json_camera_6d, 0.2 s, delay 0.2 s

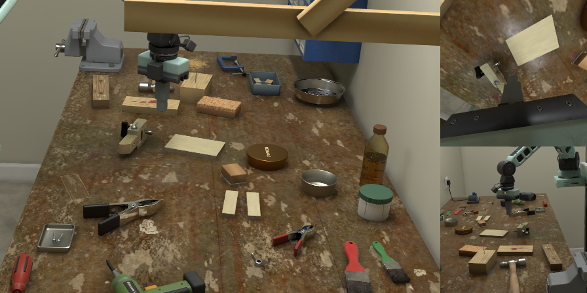R -137 -96 1728, -6 91 41, 88 25 -41, 0. Camera 1651, 6 -91 -41
{"arm": {"position": [-0.137, -0.096, 1.728], "rotation": [0.478, -0.337, 0.811, 0.876, 0.249, -0.413], "gripper": 0.000}}

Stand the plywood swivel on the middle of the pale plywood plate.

{"arm": {"position": [-0.146, -0.098, 1.729], "rotation": [0.480, -0.337, 0.810, 0.875, 0.251, -0.414], "gripper": 0.024}}
